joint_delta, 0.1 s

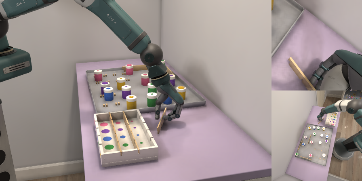R joints 72 60 75 24 -9, 263 -608 23, -17 23 -96, 40 -87 -28, 11, tips 15 18 124, 20 45 120, 5 41 112. Torso joints 659. Base. Camera -596 -1022 504, 79 49 -37, 52 -85 -2

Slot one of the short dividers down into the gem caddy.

R500500505494500501t500500500i500500500m500501500 B500500500
